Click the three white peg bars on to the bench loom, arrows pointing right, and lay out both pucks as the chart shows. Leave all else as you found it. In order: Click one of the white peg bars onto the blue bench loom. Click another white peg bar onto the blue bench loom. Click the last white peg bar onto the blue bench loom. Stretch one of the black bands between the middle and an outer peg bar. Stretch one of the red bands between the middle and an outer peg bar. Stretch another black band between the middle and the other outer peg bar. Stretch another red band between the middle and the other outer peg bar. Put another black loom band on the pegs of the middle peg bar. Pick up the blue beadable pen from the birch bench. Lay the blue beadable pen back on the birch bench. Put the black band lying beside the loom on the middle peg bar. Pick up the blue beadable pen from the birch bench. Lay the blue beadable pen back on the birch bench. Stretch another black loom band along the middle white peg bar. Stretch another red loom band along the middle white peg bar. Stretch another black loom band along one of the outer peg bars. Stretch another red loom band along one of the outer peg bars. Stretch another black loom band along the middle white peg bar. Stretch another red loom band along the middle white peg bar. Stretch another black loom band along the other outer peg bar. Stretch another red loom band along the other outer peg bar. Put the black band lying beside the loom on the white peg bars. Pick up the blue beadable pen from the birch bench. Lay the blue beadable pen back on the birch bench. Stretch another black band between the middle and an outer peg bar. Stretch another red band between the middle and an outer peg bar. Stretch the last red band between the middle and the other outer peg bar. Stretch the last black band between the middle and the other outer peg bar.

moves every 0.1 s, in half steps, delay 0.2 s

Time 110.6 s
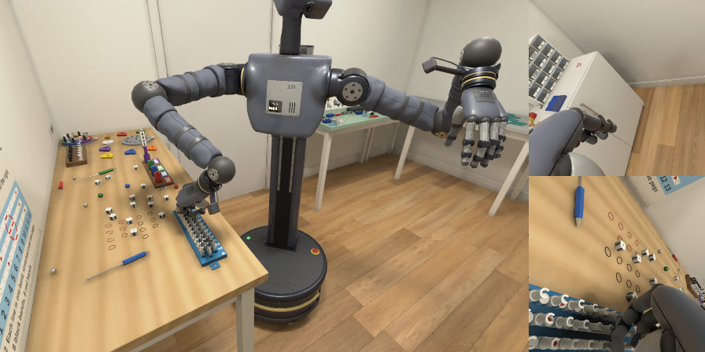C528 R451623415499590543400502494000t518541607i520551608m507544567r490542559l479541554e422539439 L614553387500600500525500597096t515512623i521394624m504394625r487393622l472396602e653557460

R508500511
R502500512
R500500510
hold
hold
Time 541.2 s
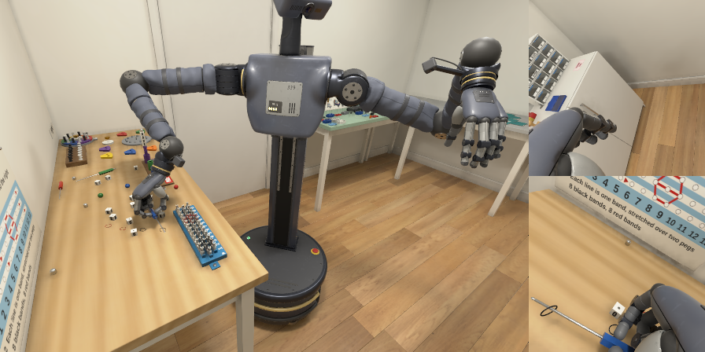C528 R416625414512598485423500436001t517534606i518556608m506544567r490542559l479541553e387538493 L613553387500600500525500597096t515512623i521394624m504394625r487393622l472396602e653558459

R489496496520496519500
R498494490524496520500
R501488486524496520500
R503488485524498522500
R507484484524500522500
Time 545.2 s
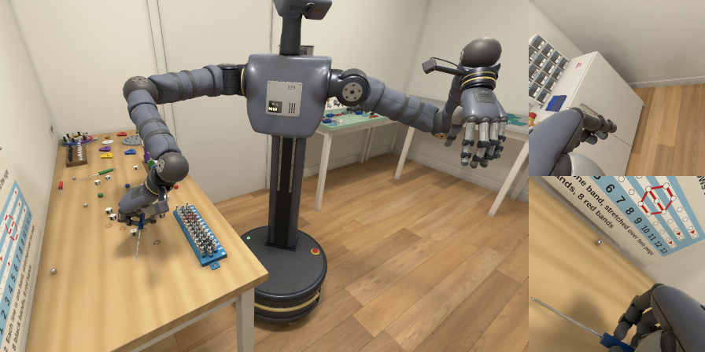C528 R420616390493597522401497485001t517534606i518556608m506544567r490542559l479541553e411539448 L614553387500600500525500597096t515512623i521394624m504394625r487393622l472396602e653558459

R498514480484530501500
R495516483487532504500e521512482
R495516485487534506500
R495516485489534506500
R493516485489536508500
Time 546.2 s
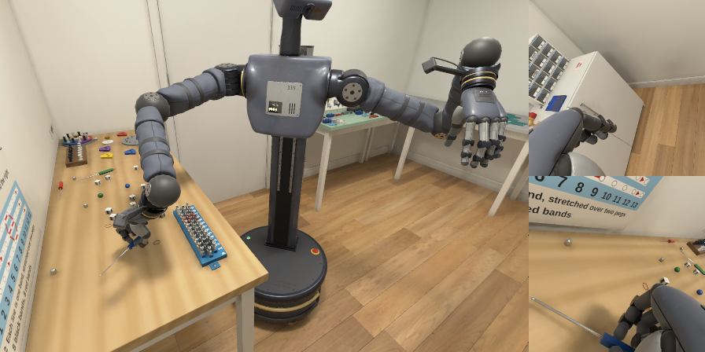C528 R418624380491600499411493546001t517534606i518556608m506544567r490542560l479541553e423549439 L614553387500600500525500597096t515512623i521394624m504394625r487393622l472396602e653558459

R495518485489534508500
R495518485489532506500t501503498
R496518487491526506500i501495498m500500499r500500499
R496520491493520505500i501496498
R499520496496510503500
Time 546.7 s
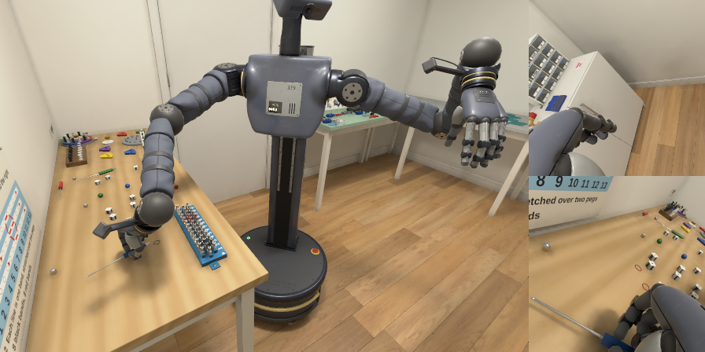C528 R416629376484598493430493571001t517534606i518556608m506544567r490542559l479541553e436556434 L614553387500600500525500597096t515512623i521394624m504394625r487393622l472396602e653558459

R500518498
R498512500m500500501
R498506500500500500500r500500501
R500502500
hold
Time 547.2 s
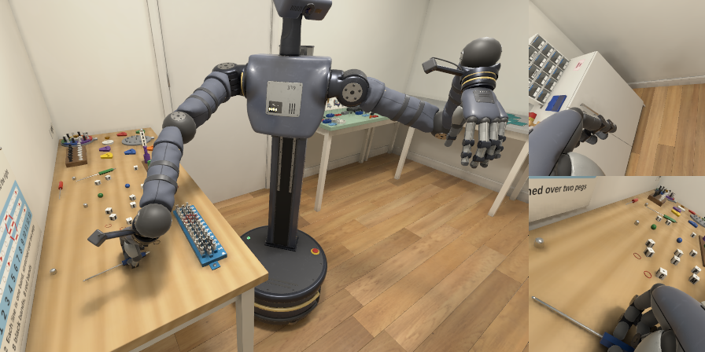C528 R416633375481598492435494576001t518534606i519556609m506544566r490542559l479540553e441559433 L614553387500600500525500597096t515512623i521394624m504394625r487393622l472396602e653558459

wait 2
Rt499502499i500497499
Rt500501500i500499500
Rt500499500i500501500
Rt500498500i500502500
Rt500496500i500504500
Rt500495501i499505500
Rt500494501i499508500m500499503r500500502l500499502
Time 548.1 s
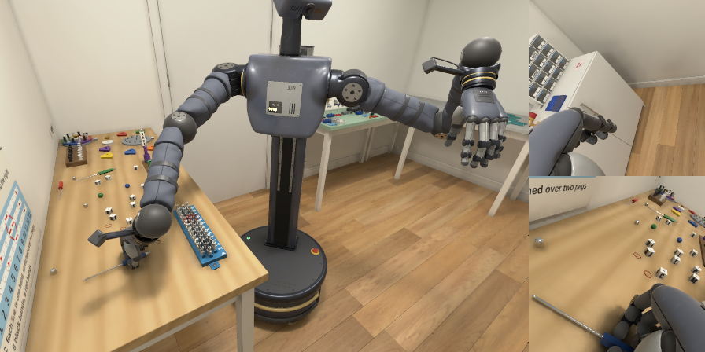C528 R416633375482598492435494576003t518533606i519558608m506544567r490542560l479541553e441559433 L614553387500600500525500597096t515512623i521394624m504394625r487393622l472396602e653558459

Rt500498500i499506499m500499505l500498503
Rm500500505
Rm500500504r500500502l501499503
hold
Rr500500502
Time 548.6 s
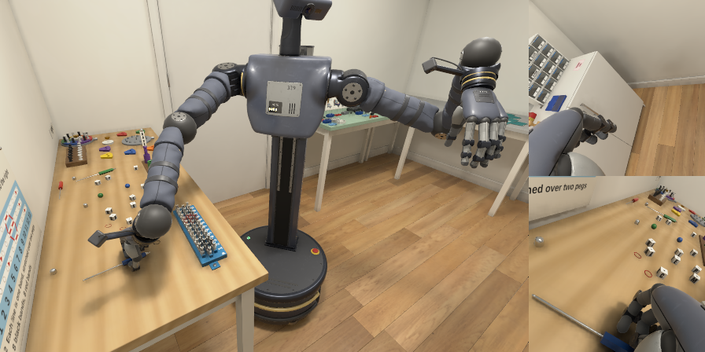C528 R416634375481598492435494576012t518528606i517566608m506544572r490542562l479539556e441559433 L614553387500600500525500597096t515512623i521394624m504394625r487393622l472396602e653558459

Rm500500501r500500502l500500501
hold
Rr500499501l500501501
Rr500499501
R500496500
R500488500r500499501
R498480500
R498480500
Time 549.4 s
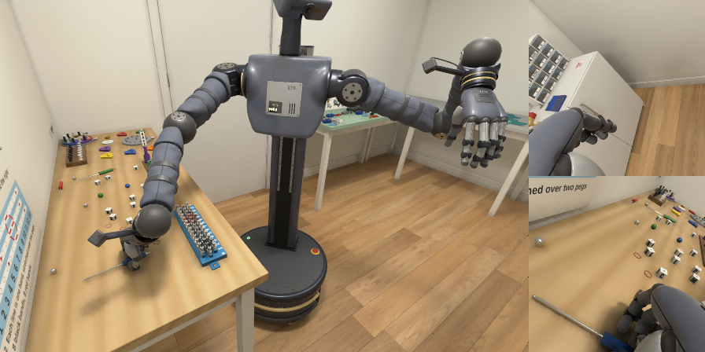C528 R416633375481598492435494576012t518528606i517566608m506543574r490540566l479539559e440559433 L614553387500600500525500597096t515512623i521394624m504394625r487393622l472396602e653558459

R500484500
R500490500
hold
hold
hold
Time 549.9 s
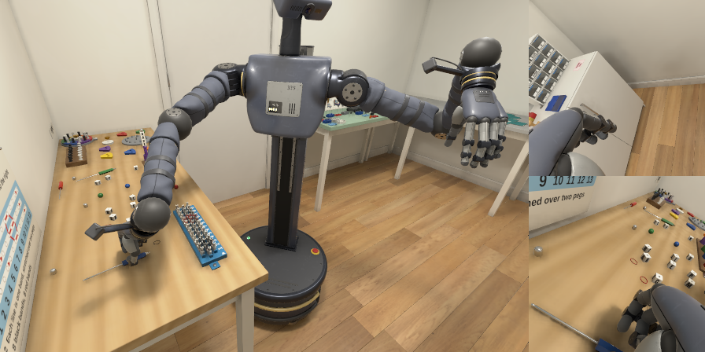C528 R416629375481598492435494576012t518528606i517566608m506543574r490540566l479539559e438557434 L614553387500600500525500597096t515512623i521394624m504394625r487393622l472396602e653558459

R503496504502494500500t500505500i501495500e488488502
R503492508502488498500
R504486513504478497500
R506482519508470497500i500495500
R506480519507466495500
R508480521507466495500t500501500
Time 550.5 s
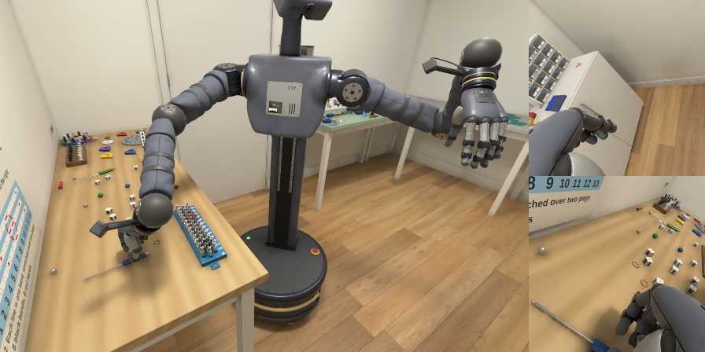C528 R417627377484598492426493567005t518533606i518562608m506543574r490540566l479539559e429552437 L614553387500600500525500597096t515512623i521394624m504394625r487393622l472396602e653558459

R507482525508468497500t500503500
R503488530508470497500t500499500
R497494537506470497500t500501499i501496499m500500499r500500499l500500499
R494498544506472497500t500499500i500499500m499500500r499500500l500500501e454478535
R495500548506472499500t500503499i500498499m500500499r500500499l500500499
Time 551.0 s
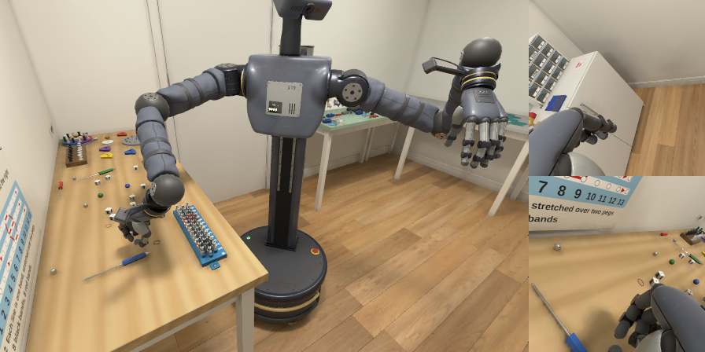C528 R418623383489599494410492542001t518534606i518558608m506543574r490540566l479539559e416547444 L614553387500600500525500597096t515512623i521394624m504394625r487393622l472396602e653558459

R494500546506472499500t500502501i500502501m500500501r500500501l500500501
R493502548506472499500
R492502546506474499500i500501501
R493502548506474499500
R495504548506474499500
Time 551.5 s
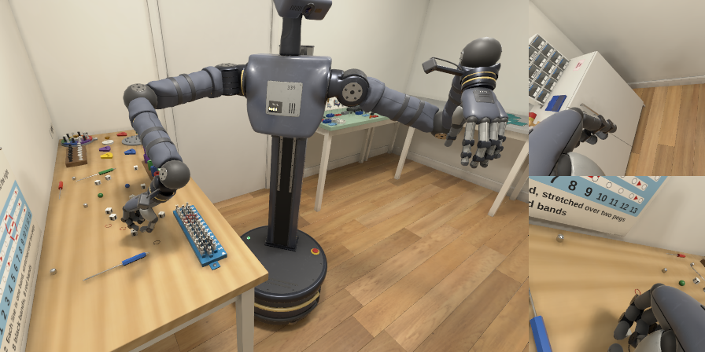C528 R417623396491600497402492517000t518536607i519558608m506543574r490540566l479539560e405542454 L614553387500600500525500597096t515512623i521394624m504394625r487393622l472396602e653558459

R494512544506476497500
R492524536504482497500e481498528
R492530524502490500500e490500514
R494528513e499510504
R497516507e500510502
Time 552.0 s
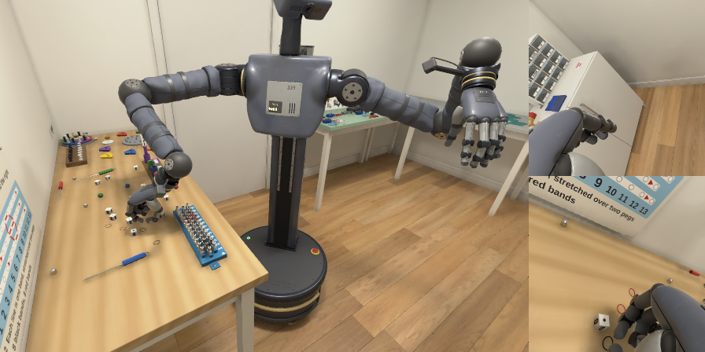C528 R415626407493600499400493496000t518536607i519557608m506543575r490540566l479539560e399541463 L614553387500600500525500597096t515512623i521394624m504394625r487393622l472396602e653558459

R498506502500500500500e500500500
R500500500e500500500
hold
hold
R498504500
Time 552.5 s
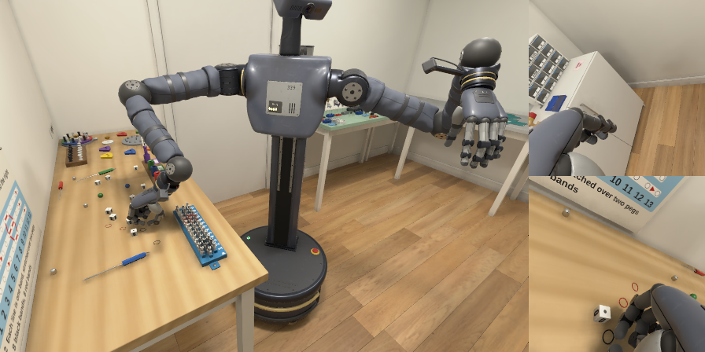C528 R414629408493600500400493495000t518536607i519557608m506543575r490540566l479539560e399543463 L614553387500600500525500597096t515512623i521394624m504394625r487393622l472396602e653558459

R498510500
R498516500
R498518498
R498518500
R498514500
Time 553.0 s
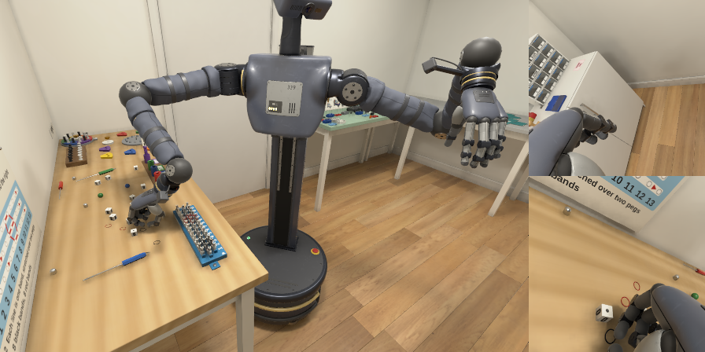C528 R414632408493600500400493495000t518536607i519557608m506543575r490540566l479539560e399544462 L614553387500600500525500597096t515512623i521394624m504394625r487393622l472396602e653558459

R500510500
R500506500
Rt500499500
hold
hold
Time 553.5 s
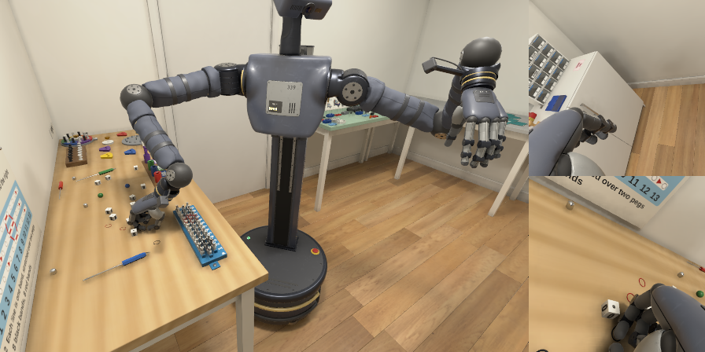C528 R414634408493600499400493495000t518537606i519557608m506543575r490540566l479539560e400545462 L614553387500600500525500597096t515512623i521394624m504394625r487393622l472396602e653558459

hold
R500500500t500502501i500496500
Rt500503501i500495500
Rt500504500
Rt500504500i501495499
Rt500504500i501495499
Rt500504500
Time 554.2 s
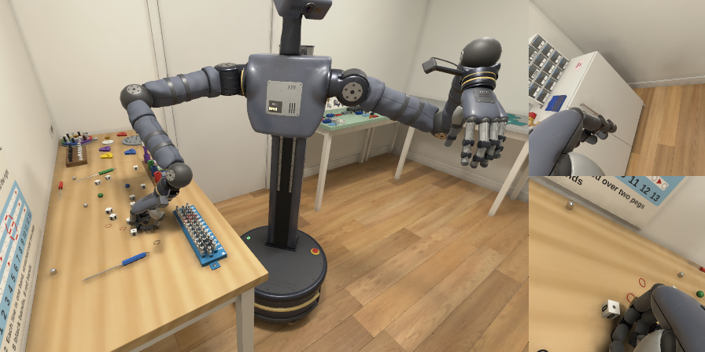C528 R414634408493600500400493495000t518540606i519553608m506543574r490540566l479539560e400545462 L614553387500600500525500597096t515512623i521394624m504394625r487393622l472396602e653558459

Rt500504499i500496498
Rt500505499
Rt500502498m500500499r500500499l500500499
Rt501504497i501495497m500500497r500500497l500500497
Rl501500497
Rm500500497r500500497
Rm500500497r500500497l501501498
Rm500500497r500500497l500500498
Rm500500497r500500497l500500498
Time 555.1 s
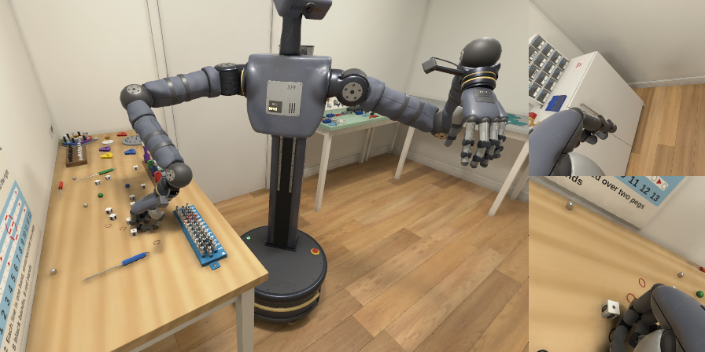C528 R414634408493600500400493495000t517541607i519551608m507543571r490540563l479539557e400545462 L614553387500600500525500597096t515512623i521394624m504394625r487393622l472396602e653558459

Rm500500497r500500497l500500498
R500498500m500500497r500501498l500501498
R500494500m500501498
R504484497i501496498r499502500
R508474497
R515464493m500500501e502480491
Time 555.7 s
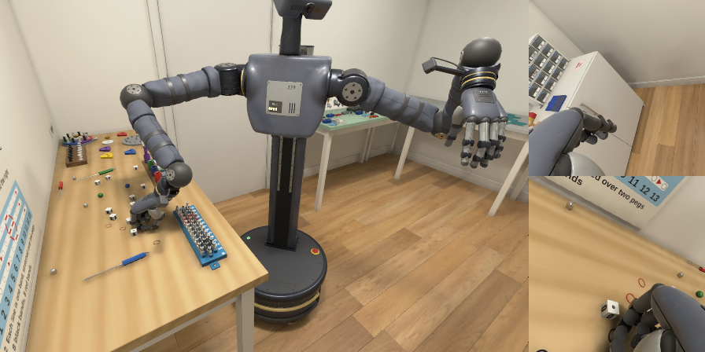C528 R414633408493600500400493495000t517541607i519551608m507544566r490541559l479540553e399545462 L614553387500600500525500597096t515512623i521394624m504394625r487393622l472396602e653558459

R524458487t500504498l500500501
R535460479
R544466476
R556470471m500500501
R557474469
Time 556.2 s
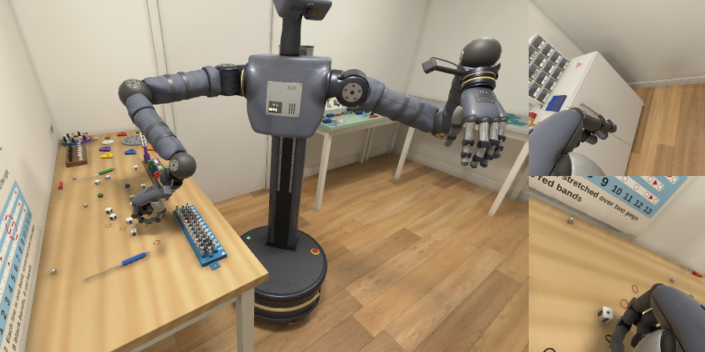C528 R420624405493600500400493495000t518541607i520551608m507544566r490542559l478541554e402541458 L614553387500600500525500597096t515512623i521394624m504394625r487393622l472396602e653558459

R550480473e530494464
R537486479e525492471
R519494490r500500501
hold
R500500500i500497498
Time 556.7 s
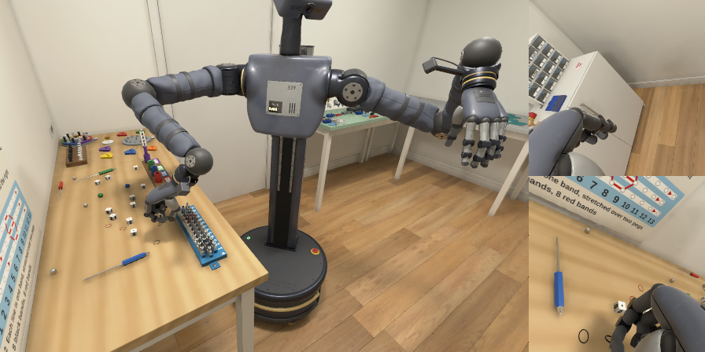C528 R433618398493600500400493495000t518541607i520551608m507544567r490542559l478541554e409540450 L614553387500600500525500597096t515512623i521394624m504394625r487393622l472396602e653558459

hold
hold
R509500496502492498500
R519498490503484495500
R529498482503474493500
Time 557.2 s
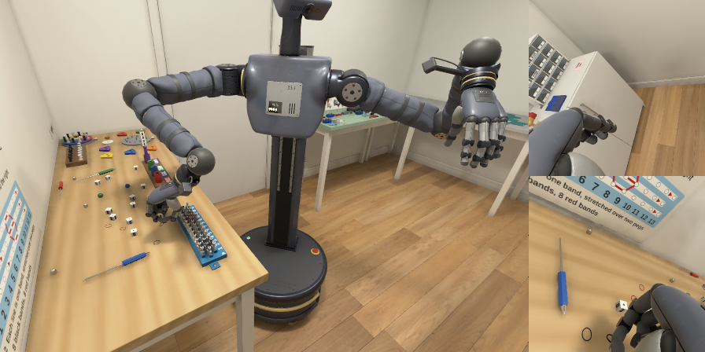C528 R433618398493600500400493495000t517541607i519551608m507544567r490542560l478540554e409540450 L614553387500600500525500597096t515512623i521394624m504394625r487393622l472396602e653558459

R536498477505466493500
R540496476505462493500
R542496476504462491500
R542498476504464491500e507488493
R542498476504464491500e510490490
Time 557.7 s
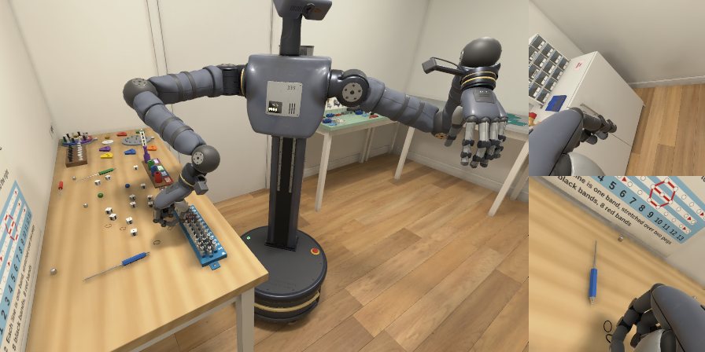C528 R441618394498600502404499471000t517541607i519551608m507544567r490542560l478540554e410539448 L614553387500600500525500597096t515512623i521394624m504394625r487393622l472396602e653558459

R542498474504464491500e510494490
R542498476504464491500e510496490
R540496476505462493500
R540496474504462491500
R542498474504464491500
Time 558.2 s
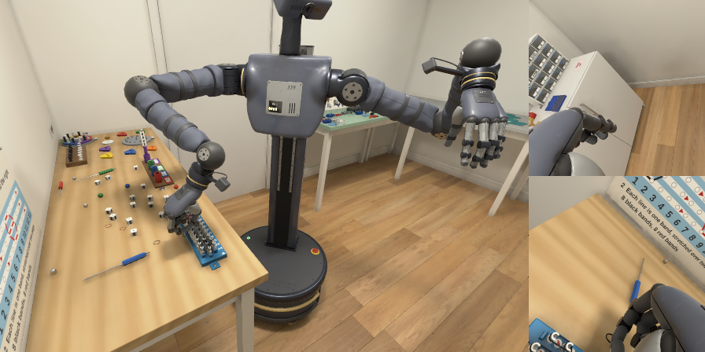C528 R454617387505600508422509438000t517541607i519551608m507544567r490542560l478540554e413537446 L614553387500600500525500597096t515512623i521394624m504394625r487393622l472396602e653558459

R542498476504464491500
R541500478504466491500
R535504479503470493500
R524514487503478495500e511506492
R513522494502488498500e511506492
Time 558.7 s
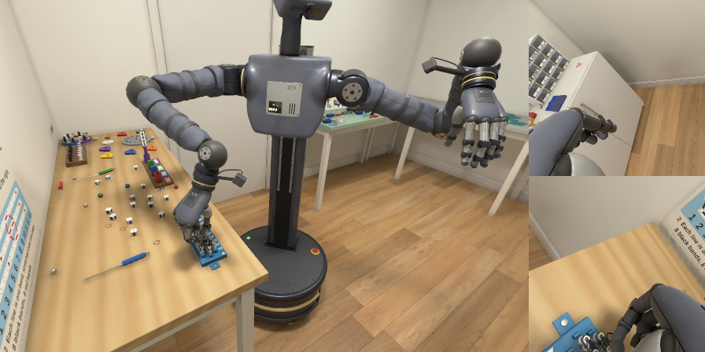C528 R465617381508599515447517417000t517541607i519551608m507544567r490542560l478540554e416537443 L614553387500600500525500597096t515512623i521394624m504394625r487393622l472396602e653558459

R504526499
R503524504
R503514506
R503508508
R504504509
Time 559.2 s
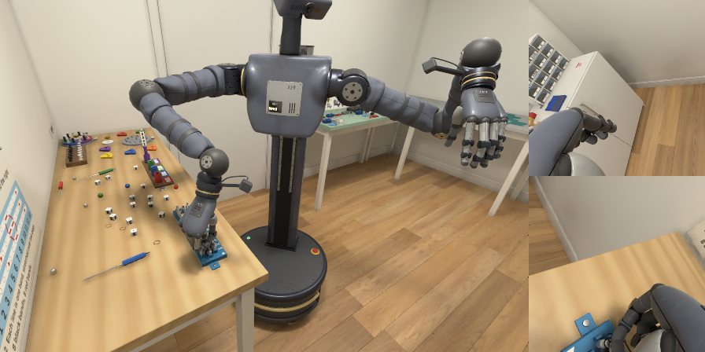C528 R468622380508598517454519413000t517541607i519551608m507544567r490542560l478540554e418539442 L614553387500600500525500597096t515512623i521394624m504394625r487393622l472396602e653558459

R506504509
R508504511501498506500
R508502509503498514500
R507502507504498522500
R509500502505496528500
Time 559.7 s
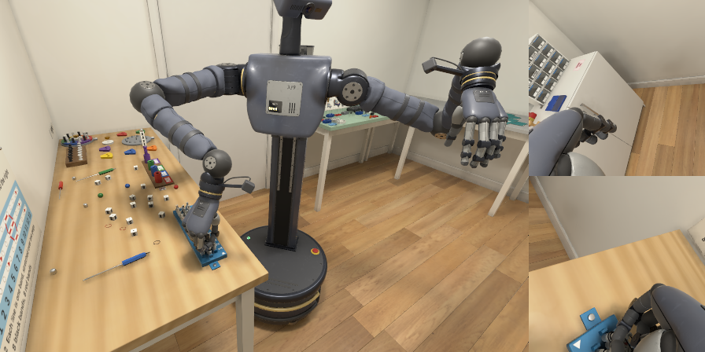C528 R469623382505598517454517413000t517541607i519551608m507544567r490542560l478540554e419540441 L613553387500600500525500597096t515512623i521394624m504394625r487393622l472396602e653558459

R508500501507496529500
R506500501509496529500e553492468
R506500501509498527500t501503498
R506500501509498527500
R507500503505498526500
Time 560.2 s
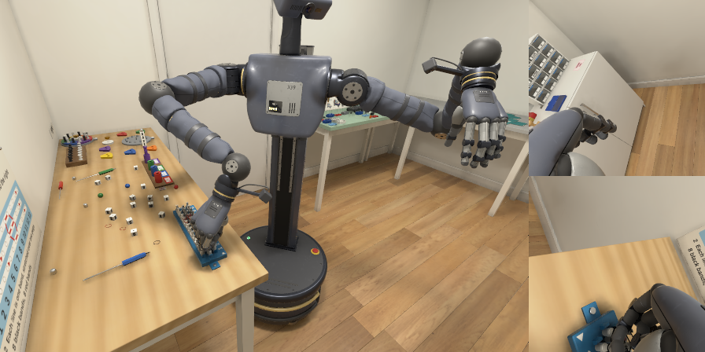C528 R470623383481596522453511412000t517541607i519551608m507544567r490542560l478540554e431538434 L614553387500600500525500597096t515512623i521394624m504394625r487393622l472396602e653558459

R507500505498498523500m500500501l501500501e534510486
R506502511491498518500e515520495
R505502515486498513500e506518499
R501500516489500508500e502506500
R496500513e494504503
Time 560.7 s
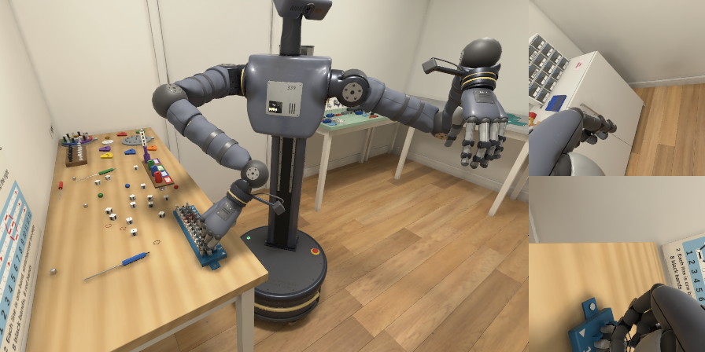C528 R471623384462590521453500412000t517541607i519551608m507544568r490542560l479540555e438541431 L614553387500600500525500597096t515512623i521394624m504394625r487393622l472396602e653558459

R494502509e492502503
R493502505
R495502505
hold
hold
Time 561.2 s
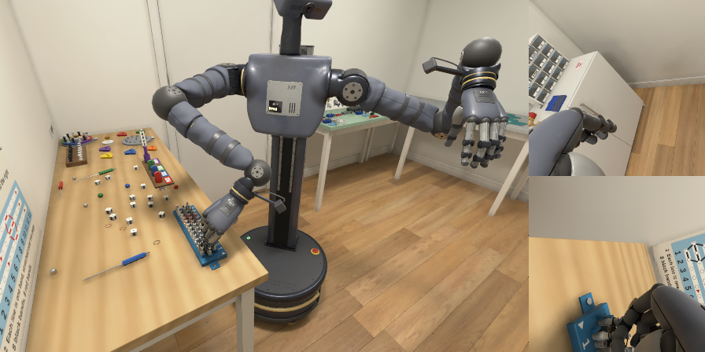C528 R470623386460590517453496412000t517541607i519551608m507544568r490542560l479540555e437541431 L614553387500600500525500597096t515512623i521394624m504394625r487393622l472396602e653558459

hold
R496502503
R494502503500500498500m500500499l500500499
R491502504497500492500
R491502504491498485500
R490502502488498478500
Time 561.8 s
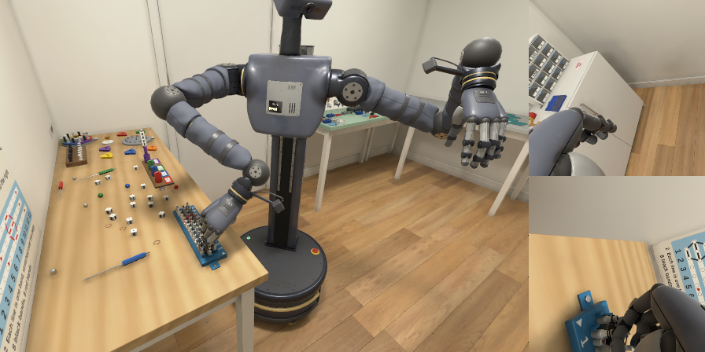C528 R469623386462591517453496412000t517541607i519551608m507544567r490542560l478540554e435541432 L614553387500600500525500597096t515512623i521394624m504394625r487393622l472396602e653558459

R492500501487500474500
R492500501488500478500
R496500501491500483500
R498500500494500491500
hold
